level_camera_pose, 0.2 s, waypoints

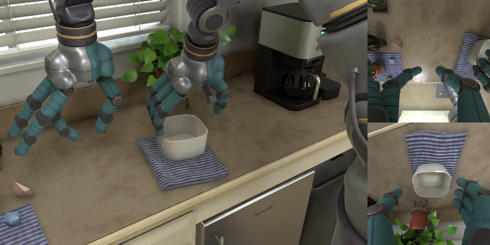R 15 527 968, -11 93 34, -94 2 -34, 168, tips 0 -100 232, 37 96 235, 0 97 235, -37 96 235. L -241 483 809, -5 100 8, 84 0 55, 43, tips 0 37 232, 37 -164 206, 0 -35 235, -37 -164 206. Camera 1572, 0 50 87, 100 -1 0
R504632492489593534406502466168t500500500i500500500m500500500r500500500 L440621452495600508584500555043t500500500i500500500m500500500r500500500

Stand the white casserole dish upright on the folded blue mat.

R500640493487593534406500465168 L440621452495600507584500555044t500501500
